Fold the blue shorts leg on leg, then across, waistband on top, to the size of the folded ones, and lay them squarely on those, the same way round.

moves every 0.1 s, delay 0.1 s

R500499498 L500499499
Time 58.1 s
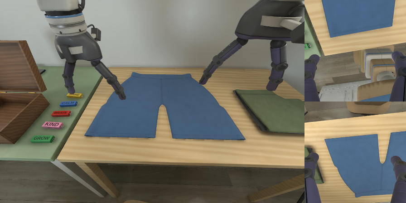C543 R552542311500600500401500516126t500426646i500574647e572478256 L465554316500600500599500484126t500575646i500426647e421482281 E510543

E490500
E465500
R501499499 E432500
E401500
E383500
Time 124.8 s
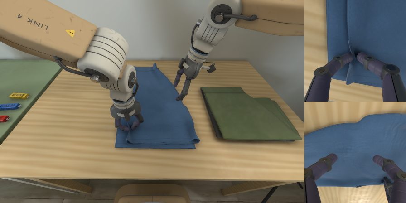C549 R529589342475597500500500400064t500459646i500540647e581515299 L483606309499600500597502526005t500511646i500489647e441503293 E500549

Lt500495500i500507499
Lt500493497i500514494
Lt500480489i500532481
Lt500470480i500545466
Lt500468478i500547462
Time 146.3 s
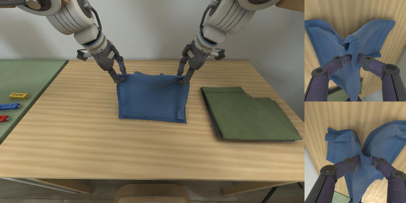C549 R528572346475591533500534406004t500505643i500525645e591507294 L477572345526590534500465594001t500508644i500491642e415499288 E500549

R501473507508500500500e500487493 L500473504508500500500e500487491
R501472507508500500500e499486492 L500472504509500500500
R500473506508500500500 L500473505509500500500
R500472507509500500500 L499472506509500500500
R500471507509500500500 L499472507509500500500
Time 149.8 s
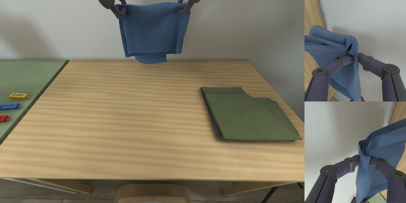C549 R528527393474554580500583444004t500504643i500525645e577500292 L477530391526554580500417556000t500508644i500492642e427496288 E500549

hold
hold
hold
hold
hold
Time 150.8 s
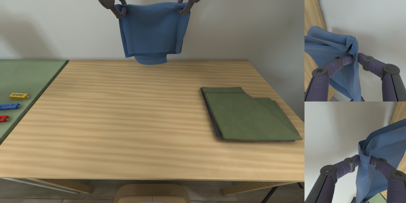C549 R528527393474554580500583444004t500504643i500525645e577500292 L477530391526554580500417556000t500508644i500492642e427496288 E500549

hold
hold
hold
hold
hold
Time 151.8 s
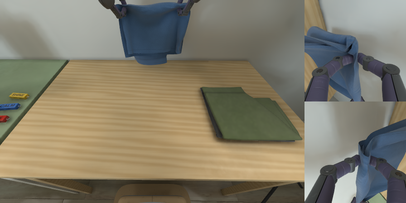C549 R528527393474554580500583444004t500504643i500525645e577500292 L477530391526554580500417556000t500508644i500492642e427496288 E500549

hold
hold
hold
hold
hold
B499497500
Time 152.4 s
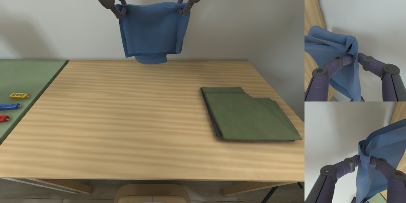C549 R528527393474554580500583444004t500504643i500525645e577500292 L477530391526554580500417556000t500508644i500492642e427496288 E500549

B497489500
B493479499
B490469499
B488459499
B486451499
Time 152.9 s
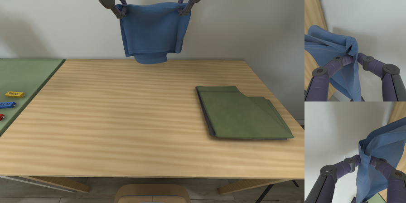C549 R529527393474554580500583444004t500504643i500525645e580500291 L478530391526554580500417556000t500508644i500492642e431496287 E500549

B483444499
B481440499
B480437499
B480436498
B481435498
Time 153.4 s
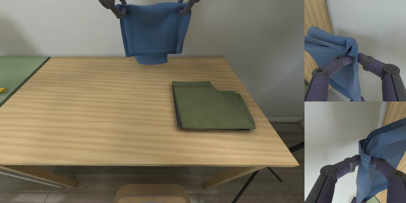C549 R528527393474554580500583444004t500504643i500525645e577500292 L477530391526554580500417556000t500508644i500492642e427496288 E500549

B482438499
B482442499
B484447499
B486454499
B488462499
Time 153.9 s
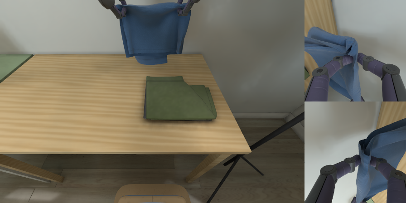C549 R528527393474554580500583444004t500504643i500525645e576500292 L477530391526554580500417556000t500508644i500492642e427496289 E500549

B491473499
B495483499
B498493500
hold
hold
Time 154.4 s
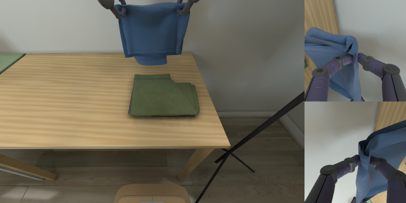C549 R528527393474554580500583444004t500504643i500525645e575500292 L477530391526554580500417556000t500508644i500492642e426496289 E500549

hold
hold
hold
hold
hold
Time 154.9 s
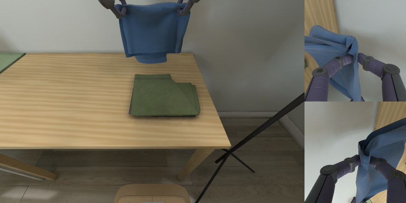C549 R528527393474554580500583444004t500504643i500525645e577500292 L477530391526554580500417556000t500508644i500492642e427496289 E500549

hold
hold
hold
hold
hold
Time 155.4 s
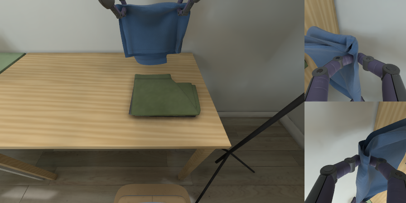C549 R528527393474554580500583444004t500504643i500525645e577500292 L477530391526554580500417556000t500508644i500492642e427496288 E500549

hold
hold
hold
hold
hold
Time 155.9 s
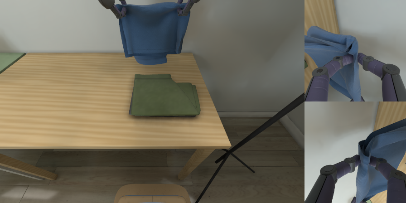C549 R528527393474554580500583444004t500504643i500525645e577500292 L477530391526554580500417556000t500508644i500492642e427496288 E500549

hold
hold
hold
hold
hold
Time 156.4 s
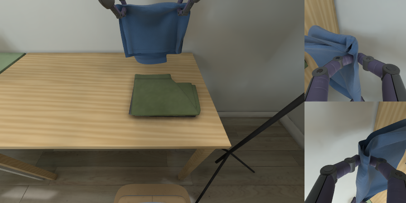C549 R528527393474554580500583444004t500504643i500525645e577500292 L477530391526554580500417556000t500508644i500492642e427496288 E500549

hold
hold
hold
hold
hold
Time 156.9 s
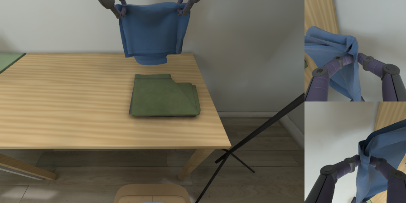C549 R528527393474554580500583444004t500504643i500525645e577500292 L477530391526554580500417556000t500508644i500492642e427496288 E500549

hold
hold
hold
hold
hold
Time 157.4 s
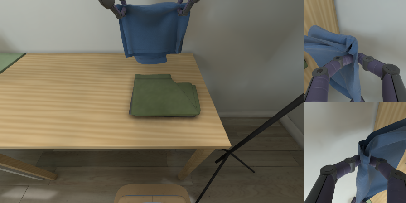C549 R528527393474554580500583444004t500504643i500525645e577500292 L477530391526554580500417556000t500508644i500492642e427496288 E500549

R502499498 L501499499
R503499499 L503499499
R505499500501500500500 L505499499501500500500
R506499501 L506499500
R507499501 L507499501501500500500
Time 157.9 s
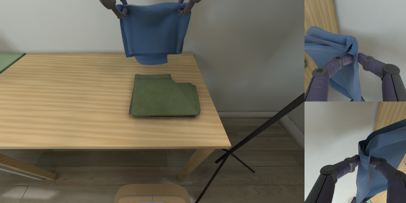C549 R529527394474554580500583444004t500504643i500525645e578500292 L478530392526554580500417555000t500508644i500492642e428496289 E500549

R508500501501499500500 L508500501501499500500
R510501501502499500500 L508501501502499500500
R511502502 L510502501
R510502502 L509503502
R510502501502500500500 L509503502501500500500
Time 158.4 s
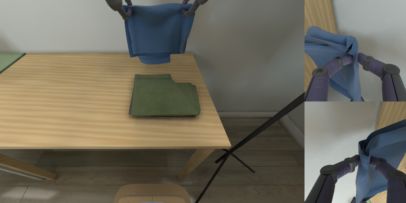C549 R534528395473552581501584446004t500504643i500525645e582501292 L483532393525552582500416554000t500508644i500492642e432498290 E500549

R509503501 L509503501
R509504501 L509504500501500500500
R510505501 L509506500
R509506500 L508506501
R509507500 L508507501
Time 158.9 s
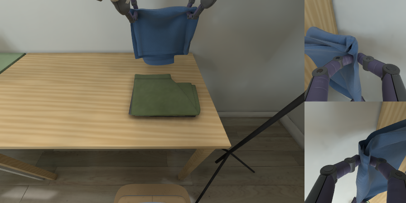C549 R539531397473551582501585447004t500504643i500525645e586503293 L488535395525551582500415553000t500508644i500492642e437500292 E500549

R507508500 L506508500
R506509500 L504508499
R503508498 L502508497
R501507497500500500500 L500508496
R501507495499500500500 L499508494499500500500
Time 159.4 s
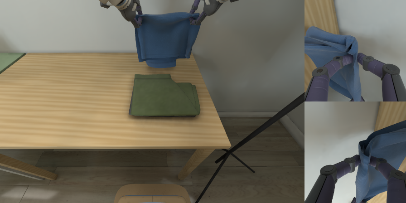C549 R543536398473551582501585447004t500504643i500525645e590506293 L491540395525551582500415553000t500508644i500492642e439503293 E500549

R501508493 L500508492
R500508491499500500500 L500508491499499500500
R500508490499500500500 L499508490499499500500
R500508490499500500500 L499507490499500500500
R500508490499499500500 L499507490
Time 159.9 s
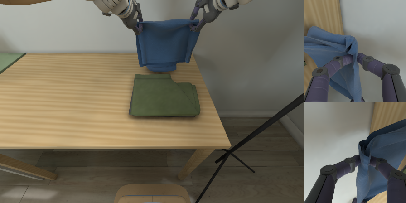C549 R543541395473553581500584445004t500504643i500525645e594507293 L492545392525553581499416555000t500508644i500492642e437503293 E500549

R500507490499500500500 L499507491499500500500
R500507490499500500500 L499508490498500500500
R499507491499500500500 L498507490
R500507491 L499507491
R500507490499500500500 L499506491499500500500
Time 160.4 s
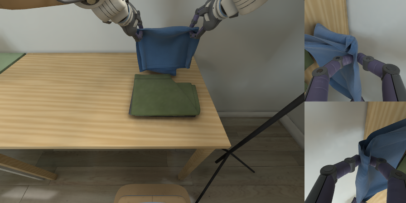C549 R543546391473554580500583444004t500504643i500525645e598509292 L492549388525554580499417556000t500508644i500492642e434503293 E500549

R500506490 L499506490
R500506490499500499500 L499506490499500500500
R499505491 L499506491
R499504492499500500500 L499504492
R499503492 L499503492499500500500
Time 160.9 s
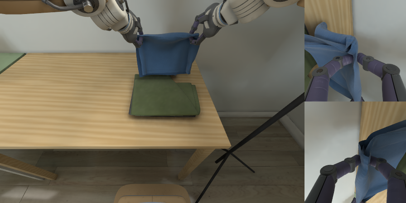C549 R543550387473556579501582443004t500504643i500525645e601510292 L492553384525556579499418558000t500508644i500492642e432503294 E500549

R500502493 L499502494
R500502495 L499502495
L499501496
R499499497
hold
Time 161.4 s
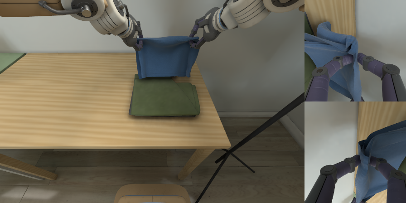C549 R543552384473556578500581442004t500504643i500525645e602510291 L492555381525556579499419558000t500508644i500492642e431503294 E500549

R500498498 L499498498
hold
hold
hold
hold
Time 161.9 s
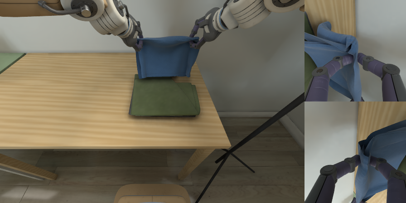C549 R543552384473556578500581442004t500504643i500525645e602510291 L492555381525556579499419558000t500508644i500492642e431503294 E500549

hold
hold
R499500498499500500500 L499500498
R499502497 L499502497
R499505496 L499505496499500500500
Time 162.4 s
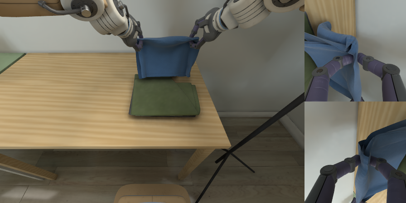C549 R543552384473556578500581442004t500504643i500525645e602510291 L492555381525556579499419558000t500508644i500492642e431503294 E500549

R500507494 L499507494
R500509491499499500500 L499509491498500500500e500502501
R500510488498500500500 L499511488e499501500
R500511484498500500500 L499511484498500500500
R499511481498500499500 L499510481498500500500
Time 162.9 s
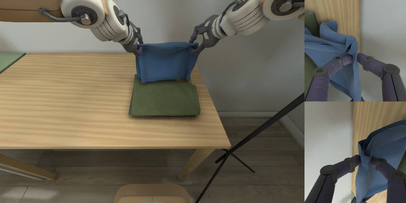C549 R543557381473558577500580440004t500504643i500525645e604512291 L492561378525558577499420560000t500508644i500492642e430504294 E500549

R499511480498500499500e505499497 L499510479498500500500
R500511480497500500500 L499511480498500500500
R500511482497500500500 L499512481497500500500
R500513483497500500500 L499513482497500500500
R500514482497500500500 L499514482497500500500
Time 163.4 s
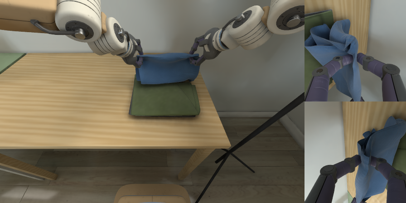C549 R543564371473561574501577436004t500504643i500525645e608513290 L492567368525561575499423563000t500508644i500492642e428504294 E500549

R499513483 L499514483497500500500
R499513483498500500500 L499514482
R500513483497500500500 L499513483498500500500
R500513482497500500500 L499513483497500500500
R499513483498499499500 L499513483497500500500
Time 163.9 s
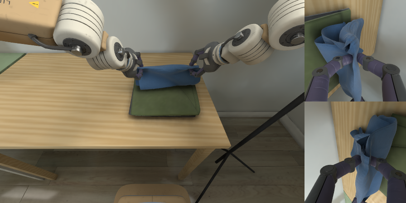C549 R544572363473565571500574433004t500504643i500525645e610515289 L492576359525564572499425567000t500508644i500491642e427505295 E500549

R499513485498499499500 L499512484498500500500
R500512485498500500500 L499512485498500500500
R500509487498500500500 L500510487
R500507490 L500507490499500500500e504501501
R500504493499500500500 L499504493499500500500
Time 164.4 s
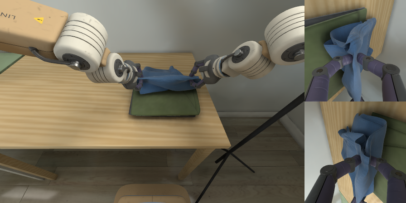C549 R544580355473567569501572430004t500504643i500525645e612517289 L492583352525567570499428570000t500508644i500491642e427507296 E500549

R499502495 L499502495
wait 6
R499498499
hold
hold
L499499498
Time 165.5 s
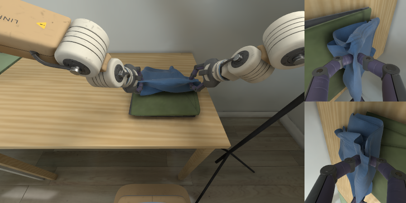C549 R544581353473568568501571430004t500504643i500525645e612518289 L492584350525568569499429570000t500508644i500491642e428507296 E500549

R499500497 L499500497499500500500
R499502495499500500500 L499502495
R499503493 L499504493
R499504491 L498505491499500500500
R499506490499500500500 L498506490
R499508488 L498507488499500500500
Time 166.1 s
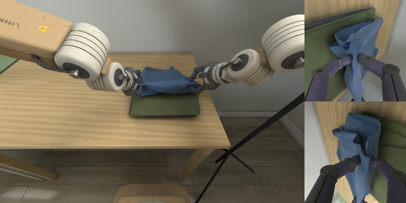C549 R543583351473569568501570429004t500504643i500525645e612519289 L492586348525569568499430571000t500508644i500491642e428508296 E500549

R499508487498500499500 L499508487
R498508487e498499501 L499508486498500500500
R498508486498500500500 L499508486
R499507486498500500500 L499508486498499500500
R500507486498500500500 L499508486498499500500
